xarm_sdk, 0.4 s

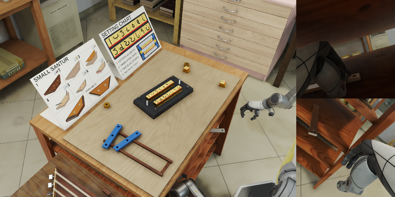R 393 -429 506, 9 1 -100, 99 8 9, 41, tips 14 23 134, 26 79 135, 7 80 135, -11 43 71. L 696 215 488, 64 -35 -68, -75 -13 -65, 0, tips 22 -48 87, 19 -51 134, 7 -47 81, -11 -43 72. Base. Camera 222 919 1843, 41 -59 -70, -82 -57 0
right.set_servo_cartesian([393.2, -429.5, 506.2, 175.1, -0.3, 94.7])
right.set_gripper_position(332)
right.move_thumb(13.9, 22.5, 134.3)
right.move_index(25.7, 79.0, 135.3)
right.move_middle(7.3, 79.5, 135.2)
right.move_ring(-10.7, 43.1, 71.2)
left.set_servo_cartesian([696.4, 214.6, 487.7, -136.4, -20.3, -98.8])
left.set_gripper_position(0)
left.move_thumb(22.5, -47.6, 86.7)
left.move_index(18.8, -51.3, 134.0)
left.move_middle(6.7, -47.2, 80.6)
left.move_ring(-10.6, -43.2, 71.8)
base.move(0.0, 0.0, 0.0)

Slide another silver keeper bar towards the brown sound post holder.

right.set_servo_cartesian([393.2, -429.5, 506.2, 175.0, -0.2, 94.7])
right.move_thumb(13.8, 22.9, 134.0)
right.move_index(25.6, 79.2, 135.2)
right.move_middle(7.2, 78.8, 135.2)
right.move_ring(-10.8, 43.3, 70.9)
left.set_servo_cartesian([699.4, 215.9, 487.9, -136.4, -20.2, -98.7])
left.move_thumb(22.4, -48.2, 87.2)
left.move_index(18.7, -50.8, 134.2)
left.move_middle(6.8, -47.2, 80.5)
left.move_ring(-10.6, -43.2, 71.7)
base.move(-0.1, -0.1, 0.0)
